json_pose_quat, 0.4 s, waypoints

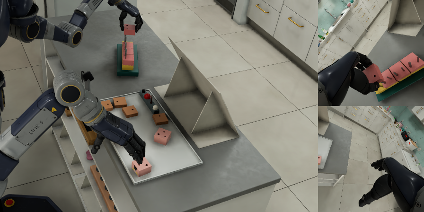R 468 -362 361, 0 0 -100, 100 0 0, 96, tips 15 -12 123, 21 106 124, 4 106 125, -13 107 122, -28 104 102. L 455 653 163, 0 0 -100, -100 -2 0, 47, tips 15 -15 124, 22 -77 126, 5 -77 125, -13 -77 122, -27 -74 109. Base. Camera 505 -1142 1151, 6 78 -63, 100 0 9
{"right": {"position": [0.468, -0.362, 0.361], "rotation": [0.001, -0.707, -0.707, 0.000], "gripper": 0.096, "thumb": [0.015, -0.012, 0.123], "index": [0.021, 0.106, 0.124], "middle": [0.004, 0.106, 0.125], "ring": [-0.013, 0.107, 0.122], "little": [-0.028, 0.104, 0.102]}, "left": {"position": [0.455, 0.653, 0.163], "rotation": [0.002, 0.714, -0.700, 0.000], "gripper": 0.047, "thumb": [0.015, -0.015, 0.124], "index": [0.022, -0.077, 0.126], "middle": [0.005, -0.077, 0.125], "ring": [-0.013, -0.077, 0.122], "little": [-0.027, -0.074, 0.109]}, "base": [0.000, 0.000, 0.000]}

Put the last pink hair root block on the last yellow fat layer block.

{"right": {"position": [0.468, -0.362, 0.362], "rotation": [0.002, -0.707, -0.707, 0.000]}, "left": {"position": [0.447, 0.692, 0.150], "rotation": [-0.001, 0.732, -0.681, 0.001], "gripper": 0.032, "thumb": [0.016, -0.031, 0.122], "index": [0.021, -0.069, 0.125], "middle": [0.005, -0.073, 0.124], "ring": [-0.012, -0.074, 0.121]}}
